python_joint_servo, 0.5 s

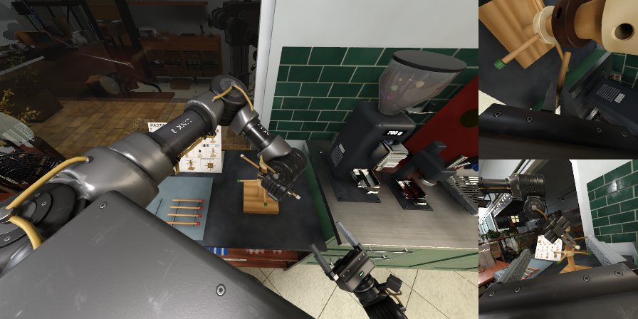R joints 22 55 -89 117 36 25 -144, 373 -130 1092, 48 84 24, 87 -50 0, 110. L joints 91 3 -118 111 -68 -44 91, 516 39 1042, 57 -10 -82, 78 -26 57, 9. Torso joints 917. Base. Camera 119 37 1610, 58 31 -75, 47 -88 0
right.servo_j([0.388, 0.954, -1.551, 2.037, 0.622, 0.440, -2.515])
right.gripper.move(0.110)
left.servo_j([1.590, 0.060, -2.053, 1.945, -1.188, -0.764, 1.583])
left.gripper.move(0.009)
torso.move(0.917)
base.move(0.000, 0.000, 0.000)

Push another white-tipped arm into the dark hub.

left.servo_j([1.587, 0.086, -2.061, 1.951, -1.174, -0.779, 1.558])
left.gripper.move(0.000)
